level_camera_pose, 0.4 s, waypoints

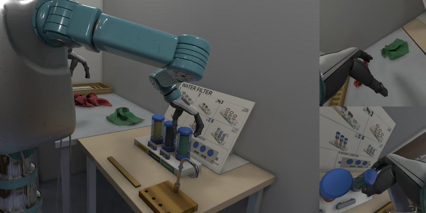R 122 340 866, 0 100 0, 100 0 -10, 62, tips 15 8 125, 21 85 126, 4 85 126. L -395 234 1243, 0 100 0, -55 0 -84, 96, tips 15 12 123, 21 -106 124, 4 -106 125. Base. Camera 480, 2 28 96, 100 -7 0
R531585466500600500600500490062t500500500i500500500m500500500 L401558561500600500445500416096t500500500i500500500m500500500 B500500500

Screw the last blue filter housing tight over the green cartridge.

R530585467500600500571500570062
